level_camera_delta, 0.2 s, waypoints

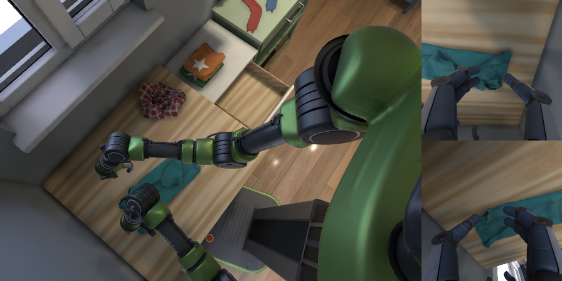R -321 1004 170, 0 100 0, 87 0 50, 40, tips 0 -29 146, 12 28 146, -12 28 147. L -220 995 -2, 0 100 0, -66 0 -75, 40, tips 0 29 146, 12 -28 147, -12 -28 147. Base. Camera 1918, 3 96 28, 100 -3 0

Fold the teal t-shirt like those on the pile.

R500500500500500500501t500500500i500500500m500500500 L500500500500500500501t500500500i500499501m500500501 B500500550
